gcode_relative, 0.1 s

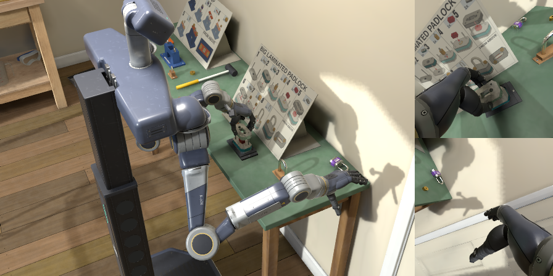R 496 -433 183, 50 -29 -82, 84 39 37, 96, tips 15 -12 123, 21 106 124, 4 106 125, -13 107 122, -28 104 102. L 416 100 95, 0 0 -100, -100 -2 0, 42, tips 15 -18 124, 24 -75 125, 6 -75 126, -10 -42 56, -22 -41 51. Base. Camera -299 -1254 1346, 30 71 -64, 90 -42 -5

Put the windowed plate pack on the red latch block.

T1 G91 G1 X0.0 Y-0.4 Z-0.2
T2 G91 G1 X-0.2 Y-0.1 Z-0.8 A0.0 B0.0 C0.0 S27.5
